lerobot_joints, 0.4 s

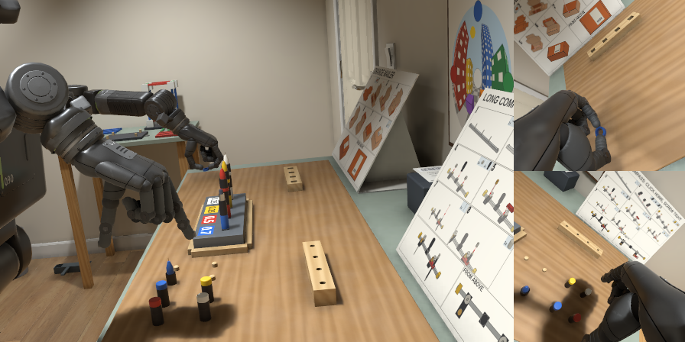R joints 93 86 -70 128 75 -76 44, 415 -346 137, 2 0 -100, 100 0 2, 70, tips 15 -12 123, 16 102 125, 6 44 74, -10 40 66, -21 39 60. L joints 83 96 -82 121 69 -52 33, 410 424 33, 0 0 -100, -100 0 0, 4, tips 17 -32 106, 18 -60 107, 6 -43 69, -10 -41 62, -21 -40 56. Torso joints 233. Base. Camera 581 -996 371, -2 97 -24, 100 0 -10
{"right_j1.pos": 92.8, "right_j2.pos": 85.5, "right_j3.pos": -69.6, "right_j4.pos": 127.9, "right_j5.pos": 75.0, "right_j6.pos": -76.2, "right_j7.pos": 43.8, "right_grip.pos": 73, "right_thumb_x.pos": 15.1, "right_thumb_y.pos": -12.4, "right_thumb_z.pos": 122.9, "right_index_x.pos": 15.6, "right_index_y.pos": 101.8, "right_index_z.pos": 125.0, "right_middle_x.pos": 5.9, "right_middle_y.pos": 43.8, "right_middle_z.pos": 74.3, "right_ring_x.pos": -9.9, "right_ring_y.pos": 40.0, "right_ring_z.pos": 66.3, "right_little_x.pos": -21.1, "right_little_y.pos": 39.0, "right_little_z.pos": 59.9, "left_j1.pos": 82.6, "left_j2.pos": 95.9, "left_j3.pos": -82.1, "left_j4.pos": 121.4, "left_j5.pos": 69.1, "left_j6.pos": -52.3, "left_j7.pos": 32.9, "left_grip.pos": 4, "left_thumb_x.pos": 17.3, "left_thumb_y.pos": -32.4, "left_thumb_z.pos": 106.0, "left_index_x.pos": 18.2, "left_index_y.pos": -59.8, "left_index_z.pos": 107.3, "left_middle_x.pos": 6.4, "left_middle_y.pos": -43.4, "left_middle_z.pos": 69.1, "left_ring_x.pos": -9.6, "left_ring_y.pos": -40.9, "left_ring_z.pos": 61.7, "left_little_x.pos": -20.9, "left_little_y.pos": -40.2, "left_little_z.pos": 55.7, "t1.pos": 232.6, "forward.pos": 0.0, "left.pos": 0.0, "turn_left.pos": 0.0}

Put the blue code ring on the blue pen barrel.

{"right_j1.pos": 92.8, "right_j2.pos": 85.5, "right_j3.pos": -69.6, "right_j4.pos": 127.8, "right_j5.pos": 75.0, "right_j6.pos": -76.1, "right_j7.pos": 43.8, "right_grip.pos": 73, "right_thumb_x.pos": 15.0, "right_thumb_y.pos": -12.5, "right_thumb_z.pos": 122.9, "right_index_x.pos": 15.5, "right_index_y.pos": 106.0, "right_index_z.pos": 123.1, "right_middle_x.pos": 6.0, "right_middle_y.pos": 43.8, "right_middle_z.pos": 74.2, "right_ring_x.pos": -9.9, "right_ring_y.pos": 40.1, "right_ring_z.pos": 66.1, "right_little_x.pos": -20.1, "right_little_y.pos": 39.3, "right_little_z.pos": 59.5, "left_j1.pos": 87.6, "left_j2.pos": 90.1, "left_j3.pos": -72.6, "left_j4.pos": 127.3, "left_j5.pos": 72.4, "left_j6.pos": -68.2, "left_j7.pos": 40.4, "left_grip.pos": 1, "left_thumb_x.pos": 17.3, "left_thumb_y.pos": -33.9, "left_thumb_z.pos": 105.6, "left_index_x.pos": 18.1, "left_index_y.pos": -57.3, "left_index_z.pos": 107.1, "left_middle_x.pos": 6.3, "left_middle_y.pos": -43.4, "left_middle_z.pos": 69.7, "left_ring_x.pos": -9.7, "left_ring_y.pos": -40.6, "left_ring_z.pos": 61.8, "left_little_x.pos": -20.6, "left_little_y.pos": -39.7, "left_little_z.pos": 55.7, "t1.pos": 232.6, "forward.pos": 0.0, "left.pos": 0.1, "turn_left.pos": 0.0}
